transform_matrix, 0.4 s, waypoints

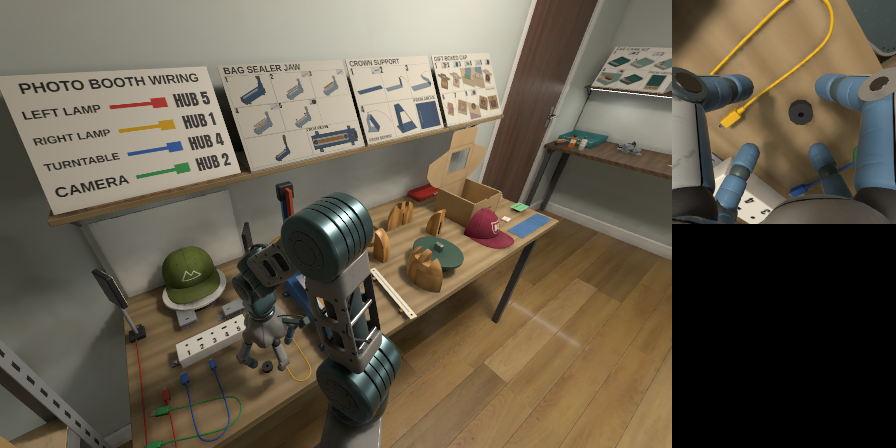R 404 -158 58, 3 -4 -100, 22 98 -3, 80, tips 0 -49 157, 50 0 158, 0 50 158, -49 0 157. Base. Head -52 33. Camera -5 93 750, 51 -66 -55, -79 -61 0
matrix: -0.976 0.217 0.031 0.404 0.216 0.976 -0.036 -0.158 -0.038 -0.029 -0.999 0.058; gripper: 0.080; thumb: 0.000 -0.049 0.157; index: 0.050 0.000 0.158; middle: 0.000 0.050 0.158; ring: -0.049 0.000 0.157
base: 0.000 0.000 0.000
head: -0.911 0.580

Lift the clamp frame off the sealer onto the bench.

matrix: -0.793 0.609 0.011 0.400 0.609 0.793 -0.018 -0.267 -0.019 -0.008 -1.000 0.097; index: 0.049 0.000 0.158; middle: 0.000 0.049 0.158; ring: -0.050 0.000 0.157
head: -0.911 0.583
